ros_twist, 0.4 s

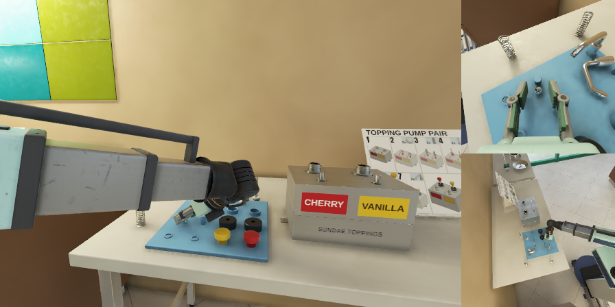R 297 562 819, -70 38 -60, 48 88 0, 40. Base. Camera 507 38 1100, -16 97 -19, 99 16 1

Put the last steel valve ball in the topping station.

twist: {linear: {x: -0.002, y: 0.001, z: -0.007}, angular: {x: 0.00, y: 0.00, z: 0.00}}
gripper: {position: 0.012}
cmd_vel: {linear: {x: 0.000, y: 0.000}, angular: {z: 0.000}}
